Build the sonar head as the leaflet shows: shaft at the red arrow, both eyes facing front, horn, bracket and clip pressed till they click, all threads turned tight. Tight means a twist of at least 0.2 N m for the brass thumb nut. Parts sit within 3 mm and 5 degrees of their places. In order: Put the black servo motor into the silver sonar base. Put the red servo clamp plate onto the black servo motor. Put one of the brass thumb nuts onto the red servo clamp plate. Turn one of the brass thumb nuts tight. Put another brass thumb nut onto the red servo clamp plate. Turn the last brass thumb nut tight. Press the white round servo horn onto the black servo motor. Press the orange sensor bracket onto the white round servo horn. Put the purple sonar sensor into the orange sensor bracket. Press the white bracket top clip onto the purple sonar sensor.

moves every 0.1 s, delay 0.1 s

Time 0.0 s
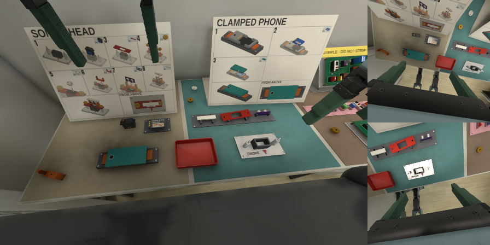C556 R577553288501600500599499511110e642524255 L475531301500600500599500512110e405495272

hold
B500499500
B500496500
B499491500
B499487500
B499483500
B498479500
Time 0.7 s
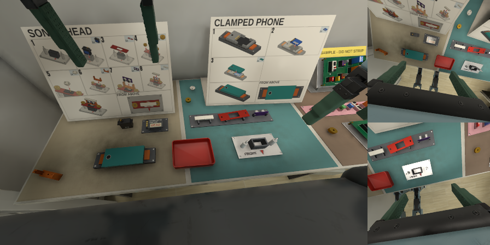C556 R577553288501600500599499511110e642524255 L475531302500600500599500511110e405495272

B498475501
B498472501
B497469500
B497467500
B497465500
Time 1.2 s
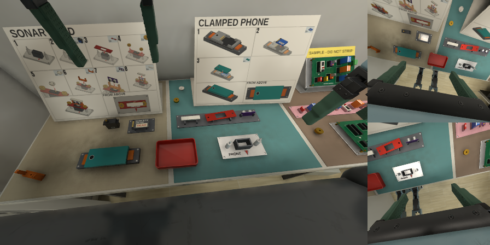C556 R577553288501600500599499511110e642524255 L475531301500600500599500511110e405495272

B497464501
B497463501
B497462500
B497462500
B497463501
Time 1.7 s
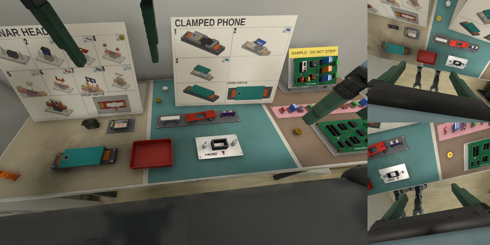C556 R577553288501600500599499511110e642524255 L475531301500600500599500511110e405495272

B497464501
B497466500
B497468500
B498470500
B498473500
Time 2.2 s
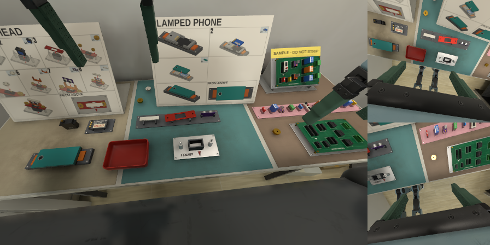C556 R577553288500600500599500511110e642524255 L475531301500600500599500512110e405495272

B498476500
B498480501
B499484501
B499488500
B499492500
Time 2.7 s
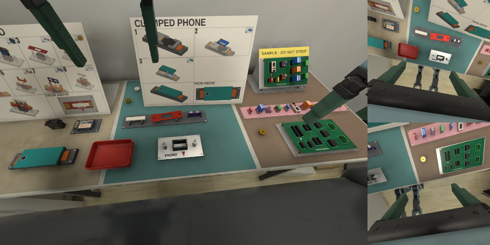C556 R577553288500600500599500511110e642524255 L475531301500600500599500512110e405495272

hold
hold
hold
hold
hold
